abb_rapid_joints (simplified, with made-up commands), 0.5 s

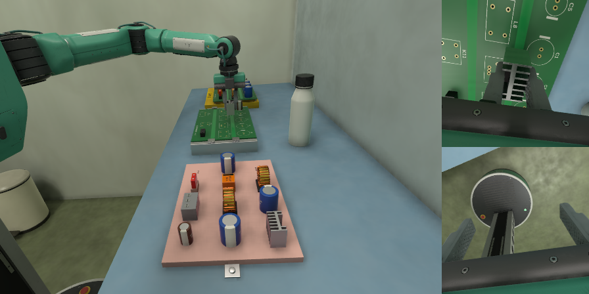R joints 110 52 -81 132 -63 100 -97, 381 -197 284, 0 0 -100, 0 -100 0, 110. L joints 98 70 -104 85 -87 84 115, 590 544 93, 0 0 -100, 99 17 0, 25. Torso joints 721. Base. Camera 730 -316 380, -19 86 -47, 98 18 -7
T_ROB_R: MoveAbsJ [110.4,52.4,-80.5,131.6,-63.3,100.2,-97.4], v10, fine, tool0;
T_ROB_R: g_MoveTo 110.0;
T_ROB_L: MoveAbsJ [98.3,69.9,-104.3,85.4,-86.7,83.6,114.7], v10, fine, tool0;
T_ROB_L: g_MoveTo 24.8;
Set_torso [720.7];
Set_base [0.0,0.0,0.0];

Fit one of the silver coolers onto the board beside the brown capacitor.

T_ROB_R: MoveAbsJ [110.3,52.5,-80.6,131.5,-63.5,100.2,-97.5], v10, fine, tool0;
T_ROB_L: MoveAbsJ [98.6,77.7,-105.9,79.5,-86.8,82.9,101.4], v300, fine, tool0;
T_ROB_L: g_MoveTo 0.0;
Set_base [-0.2,0.0,0.0];
